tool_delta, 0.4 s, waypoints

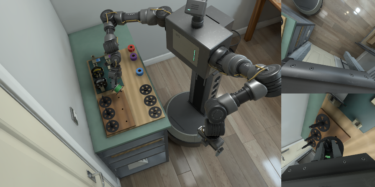R -344 1350 930, -20 86 -46, 29 50 81, 24. L 192 1135 400, 0 100 0, 61 0 -79, 110. Base. Camera 1500, -10 84 53, 99 12 0

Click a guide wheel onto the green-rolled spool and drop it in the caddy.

R542548466487487548490 L500500500 B500500500
